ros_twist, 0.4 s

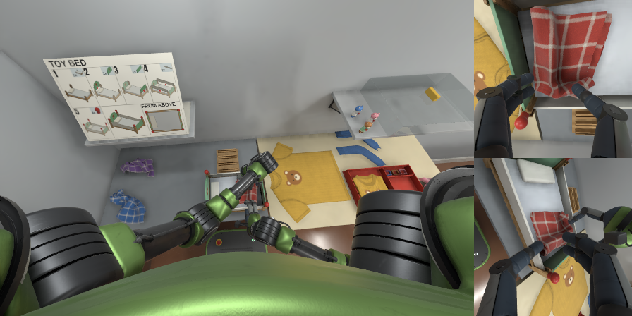R 263 -64 168, 75 15 -65, 67 -17 73, 30, tips 0 -24 146, 12 23 146, -12 23 147. L 411 -93 118, -2 -8 -100, 16 98 -8, 59, tips 0 39 145, 12 -37 146, -12 -37 147. Base. Camera 96 -6 975, 47 -3 -88, -6 -100 0

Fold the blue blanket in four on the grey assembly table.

right_twist: {linear: {x: 0.000, y: 0.000, z: 0.000}, angular: {x: 0.00, y: 0.00, z: 0.00}}
right_gripper: {position: 0.030}
right_thumb: {thumb_x: 0.000, thumb_y: 0.000, thumb_z: 0.000}
right_index: {index_x: 0.000, index_y: 0.000, index_z: 0.000}
right_middle: {middle_x: 0.000, middle_y: 0.000, middle_z: 0.000}
left_twist: {linear: {x: -0.009, y: 0.016, z: 0.019}, angular: {x: 0.02, y: 0.01, z: -0.64}}
left_gripper: {position: 0.059}
left_thumb: {thumb_x: 0.000, thumb_y: 0.000, thumb_z: 0.000}
left_index: {index_x: 0.000, index_y: 0.000, index_z: 0.000}
left_middle: {middle_x: 0.000, middle_y: 0.000, middle_z: 0.000}
cmd_vel: {linear: {x: 0.000, y: 0.000}, angular: {z: 0.000}}
